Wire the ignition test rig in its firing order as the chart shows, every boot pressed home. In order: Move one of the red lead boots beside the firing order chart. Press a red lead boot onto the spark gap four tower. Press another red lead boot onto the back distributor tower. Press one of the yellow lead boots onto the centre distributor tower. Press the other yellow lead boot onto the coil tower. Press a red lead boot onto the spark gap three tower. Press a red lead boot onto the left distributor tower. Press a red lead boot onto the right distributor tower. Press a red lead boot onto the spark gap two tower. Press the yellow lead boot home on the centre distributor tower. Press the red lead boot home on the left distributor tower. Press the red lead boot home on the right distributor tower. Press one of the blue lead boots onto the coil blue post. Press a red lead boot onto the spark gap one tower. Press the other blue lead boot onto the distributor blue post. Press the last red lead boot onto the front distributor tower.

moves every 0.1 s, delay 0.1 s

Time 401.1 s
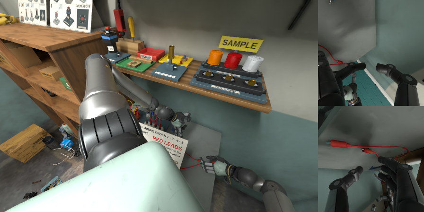C542 R577679319457567560415492449045t500470645i523527647m500532647r477526647e583620205 L552651365571568516549436559021t500520629i523397629m500481631r477398630e440560361 E561543

R515464467500506500500m500498500 L529524474483498505500
R511468462500507501500m500497500 L524523474484498507500
R506474456500507501500m500497500 L520522474484497509500
R502479450500506501500 L517521474485496510500
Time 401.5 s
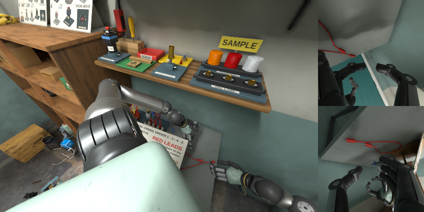C542 R583665305464567565410492458042t500470645i523528647m500530647r477528647e585623186 L564662354565576499551457574021t500520629i523397629m500481631r477398630e447583359 E561543

R499482447500506501500e492507449 L514520474486496511500
R497484446501506500500m500499500e495500445 L511519474486496512500
R497485450501506500500e500491445 L509518474487496513500
R498486455500505501500 L508518474488496514500
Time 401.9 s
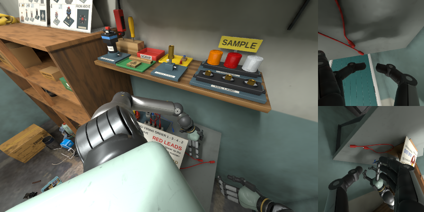C542 R583657283471567568406493467041t500470645i523528647m500528647r477528647e583622163 L570671344553584485551483584021t500520629i523397629m500481631r477398630e460596357 E561543

R499490467500503501500 L506517477489497513500
R499494479500502501500 L504515480491497511500
R499497490 L502512483493498509500
L501507487495498507500
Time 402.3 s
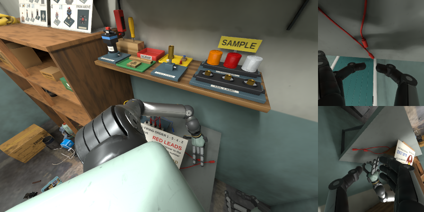C542 R582653271474567569404492472040t500470645i523528647m500528647r477528647e581620152 L572679334538589474548505588021t500520629i523397629m500481631r477398630e472603354 E561543

L500503493497499504500
hold
hold
L499499499
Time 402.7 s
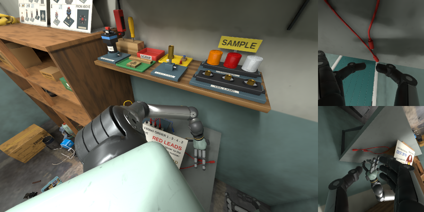C542 R582653271474567569405492471040t500470645i523528647m500528647r477528647e581620152 L572681331534589471546511588021t500520629i523397629m500481631r477398630e475604354 E561543

hold
hold
L499500500
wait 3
L499507498
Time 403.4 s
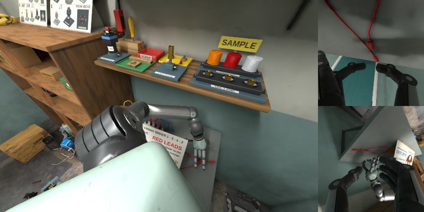C542 R582653271474567569405492471040t500470645i523528647m500528647r477528647e581620152 L572681332534589471546511588021t500520629i523397629m500481631r477398630e475604354 E561543

L499514496501501500500
L499519494
L500521495501501501500
L499522495501502501500
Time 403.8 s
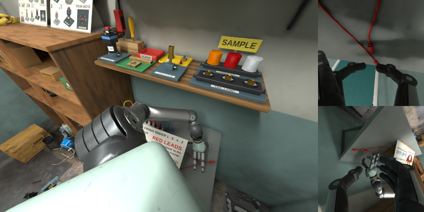C542 R582653271474567569405492471040t500470645i523528647m500528647r477528647e581620152 L572689330533590471547510587021t500520629i523397629m500481631r477398630e476607351 E561543

L499521495
L499519495
L499516497
L499512498
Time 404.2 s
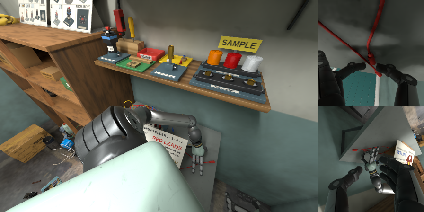C542 R582653271474567569405492471040t500470645i523528647m500528647r477528647e581620152 L572697329532590471549510587021t500520629i523397629m500481631r477398630e478610349 E561543

L499508499
hold
hold
hold
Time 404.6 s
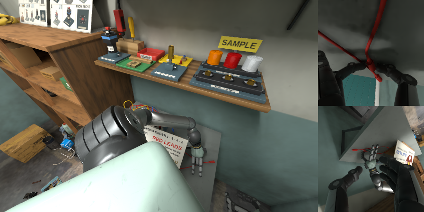C542 R582653271474567569405492471040t500470645i523528647m500528647r477528647e581620152 L572700329532590471549510587021t500520629i523397629m500481631r477398630e478611348 E561543

hold
L499501499
L499503499
Lm500501500
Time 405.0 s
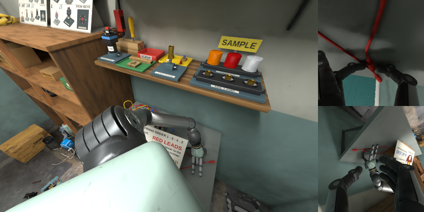C542 R582653271474567569405492471040t500470645i523528647m500528647r477528647e581620152 L572700329533590472548510587021t500519628i523397629m500481631r477398630e478611348 E561543

L499502499500501501500t500500501
hold
hold
L499502499500500500500t500500501m500503499
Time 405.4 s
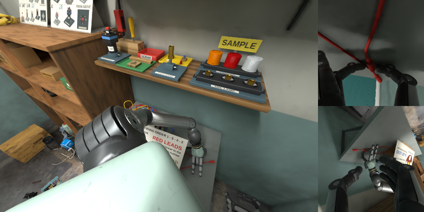C542 R582653271474567569405492471040t500470645i523528647m500528647r477528647e581620153 L572700329532590471549510587020t500519628i523397629m500481631r477398630e479611348 E561543

Lt500496501m500506500
hold
Lm500505500
Lt500497501m500500499
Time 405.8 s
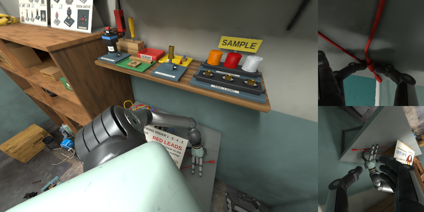C542 R582653271474567569405492471040t500470645i523528647m500528647r477528647e581620153 L572700329532590471549510587015t500516629i523397629m500484631r477398630e479611348 E561543

Lt500497500
Lt500499499m500506497
Lt500494496i500503502m500516492r500502502
Lt500489493i500506505m500525485r500506505
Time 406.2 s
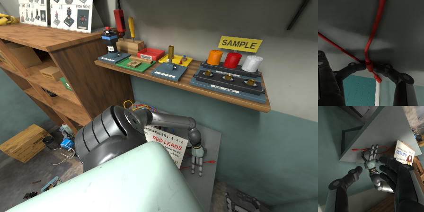C542 R582653271474567569405492471040t500470645i523528647m500528647r477528647e581620152 L572700329532590472549510587011t500514627i523398630m500485629r477398630e479611348 E561543

L498501498t500486491i500506505m500525483r500508506
Li500506505m500524485r500507506
Lt500485490i500506505r500506505
Li500506505r500507504
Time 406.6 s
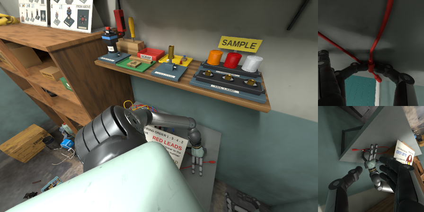C542 R582653271474567569405492471040t500470645i523528647m500528647r477528647e581620153 L572700329532590472549510587009t500514628i523403634m500488629r477406636e479611348 E561543

Lt500484490i500506505m500524484
Li500507505r500503502
hold
hold
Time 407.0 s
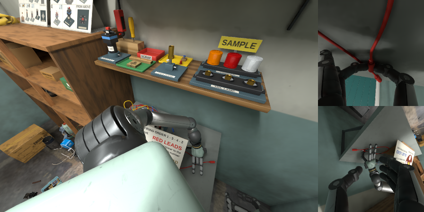C542 R582653271474567569405492471040t500470645i523528647m500528647r477528647e581620153 L572700329531590471549511587008t500514629i523406636m500488629r477414642e479611348 E561543

L499500499
L499497499
L500492499
L500488500
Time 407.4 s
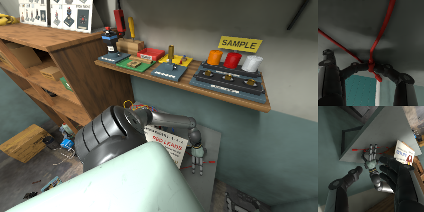C542 R582653271474567569405492471040t500470645i523528647m500528647r477528647e581620152 L572699328531590471549511587008t500514629i523411640m500488629r477413642e479610349 E561543

L500485500t500485490i500501500m500523485r500498499
L499485499t500488493i500501500m500518490r500499499
L500489499t500492495m500513494r500501500
Li500497498m500512494r500500499
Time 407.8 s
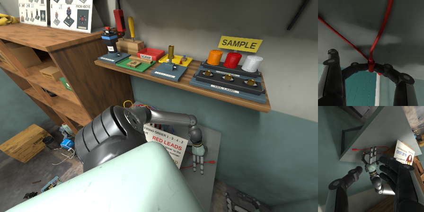C542 R582653271474567569405492471040t500470645i523528647m500528647r477528647e581620152 L572693329532590472549510587008t500514629i523417644m500488629r477413641e477608350 E561543

Lt500492495r500503501
Lr500505502
L499499499i500495497r500506503
L499496501499497500500r500506503
L499493504498493501500
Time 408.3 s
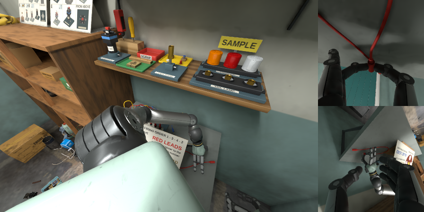C542 R582653271474567569405492471040t500470645i523528647m500528647r477528647e581620152 L572693329532590471549510587008t500514629i523415643m500488630r477419643e477608350 E561543

L500490507497490502500
L500489509496487502500
L500488510496485503500
L500487511495483503500
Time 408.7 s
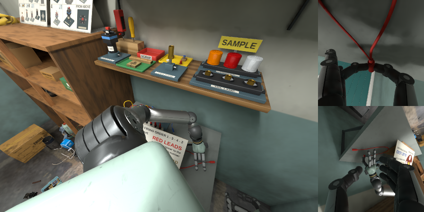C542 R582653271474567569405492471040t500470645i523528647m500528647r477528647e581620152 L572689332534590472533516593008t500514629i523413641m500488630r477421645e475607351 E561543

L500487511495482503500
L498488511495482503500t500491495i500499499m500514493r500501500
L498488511495483503500t500492495m500513493
L499489512495482503500m500512494
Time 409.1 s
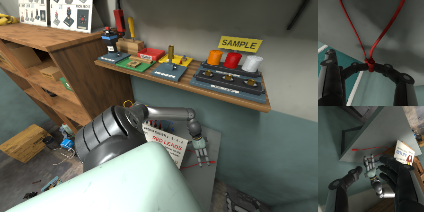C542 R582653271474567569405492471040t500470645i523528647m500528647r477528647e581620152 L572684338537589475507524597008t500514629i523413641m500488630r477422645e472606352 E561543

L499490511495482503500
L497490511495483503500t500491495m500513493
L497490511495483502500t500492495
L497490511495482502500m500512493
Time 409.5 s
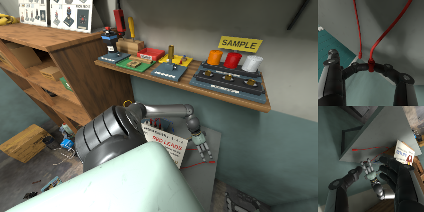C542 R582653271474567569405492471040t500470645i523528647m500528647r477528647e581620152 L572680343539589478480532593008t500514629i523416643m500488630r477422645e470605353 E561543

L496491511494482503500
L496491512494483503500
L495491512494483502500
L495490512494483502500
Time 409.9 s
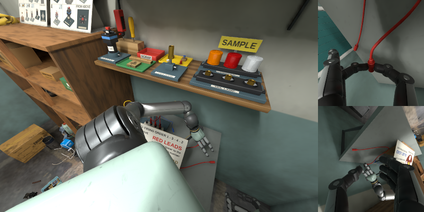C542 R582653271474567569405492471040t500470645i523528647m500528647r477528647e581620152 L570676348542589481455538581008t500515629i523416643m500488630r477422645e467604353 E561543

L494491512493483502500
L494491512493483502500
L493491513493482502500
L492490513493483501500
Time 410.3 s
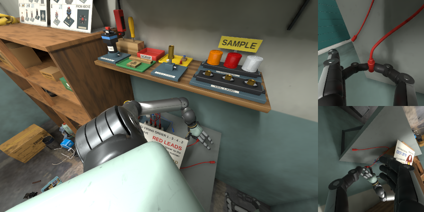C542 R582653271474567569405492471040t500470645i523528647m500528647r477528647e581620152 L568672354544588483435544562008t500515629i523416643m500488630r477422645e464602354 E561543

L491491513492483501500
L491490513492483500500
L490490513492483500500e489499498
L489489514492484500500
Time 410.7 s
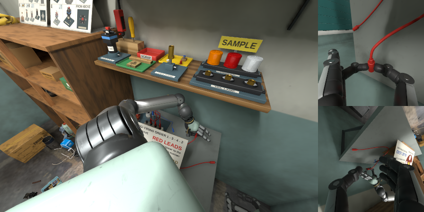C542 R582653271474567569405492471040t500470645i523528647m500528647r477528647e581620152 L565669360547587484422550538008t500515629i523416643m500488630r477422645e458601354 E561543

L488489513491484499500
L487488514491484498500
L486488514491484498500
L485488515491484498500
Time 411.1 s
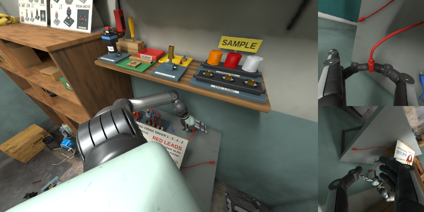C542 R582653271474567569405492471040t500470645i523528647m500528647r477528647e581620152 L560664367553584485417554511008t500515629i523416643m500488630r477422645e451598353 E561543

L483488516491484498500
L482487515491484497500
L481486515491484496500
L479486515491484496500
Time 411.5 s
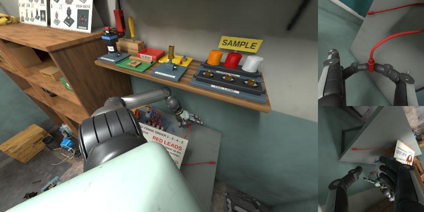C542 R582653271474567569405492471040t500470645i523528647m500528647r477528647e581620152 L552659374559580487420557483008t500515629i523416643m500488630r477422645e442595351 E561543

L478485516490485496500
L476485516490485495500
L475485516490485494500
L473485515490485494500t500491495m500513493
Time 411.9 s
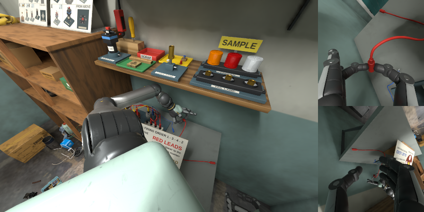C542 R582653271474567569405492471040t500470645i523528647m500528647r477528647e582620152 L543653382567573490431558457008t500515629i523416643m500488630r477422645e432594346 E561543

L471485515490486494500t500492495
L469486515490486494500t500490494m500515492
L467486515489486493500t500489493m500517490
L466487513489487493500t500487492m500519488
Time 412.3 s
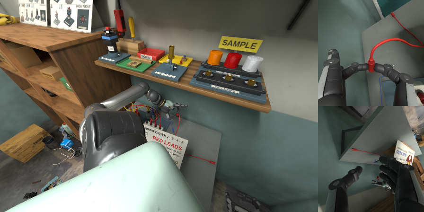C542 R583653271474567569405492471040t500470645i523528647m500528647r477528647e582620152 L530647389576565495448555435008t500514629i523416643m500488630r477422645e425598337 E561543

L465489512489488493500t500485490m500522485
L465492511489488492500t500484489m500524483
L464495509488488492500t500483488m500525482
L463497508488488492500t500484490m500523484
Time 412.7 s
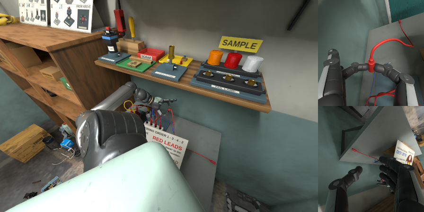C542 R583653271474567569405492471040t500470645i523528647m500528647r477528647e582620152 L515642395583555499468547418008t500514629i523416643m500489629r477422645e420601329 E561543

L463501507488488492500t500488493i500497498m500518489r500502501
L462506505488488492500t500491495m500513493r500504502
L462512502488488492500t500492495m500512493r500502501e490501484
L462518500488488492500i500496497e490500485
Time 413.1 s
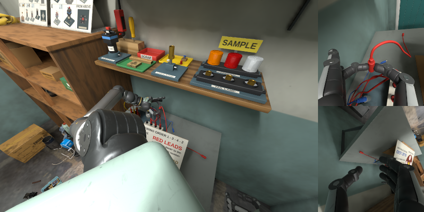C542 R583653271474567569405492471040t500470645i523528647m500528647r477528647e582620152 L499644398589545506489534407008t500514629i523416643m500488630r477425646e416603321 E561543

L463526497488489492500r500498499e495504487
L466532496489489492500e499508488
L472534494490490494500e502508491
L477534493492492495500
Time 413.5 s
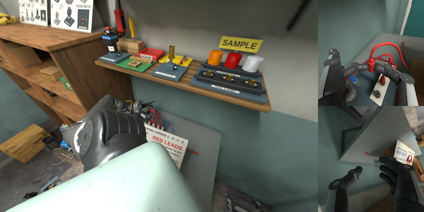C542 R583653271474567569405492471040t500470645i523528647m500528647r477528647e582620153 L484656398592536514508517402008t500514629i523417644m500488630r477424645e415605316 E561543

L484527494495494496500m500513492r500499500
L489521495497495498500m500512493
L494511497
hold
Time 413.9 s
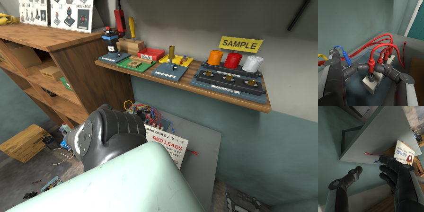C542 R583653271474567569405492471040t500470645i523528647m500528647r477528647e582620152 L478667396593533519517509402008t500514629i523417644m500488630r477422645e417607315 E561543

hold
hold
L500498499499500500500
L500499498
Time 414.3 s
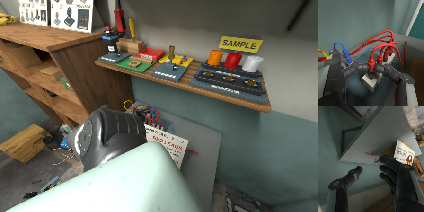C542 R583653271474567569405492471040t500470645i523528647m500528647r477528647e582620152 L478667396592533519517509402008t500514629i523417644m500488630r477422645e417607316 E561543

L499503499500500498500
L499507500500500496500
L500505500
L500503499500500499500
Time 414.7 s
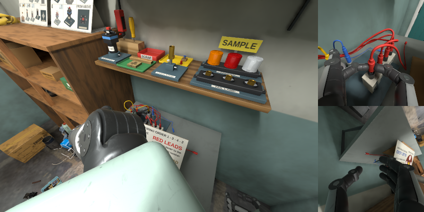C542 R583653271474567569405492471040t500470645i523528647m500528647r477528647e582620153 L478670397594530519517508402008t500514629i523417644m500488630r477422645e418607319 E561543

L500502499
L500502498
L500503499
L500503499t500490494i500494496m500515491
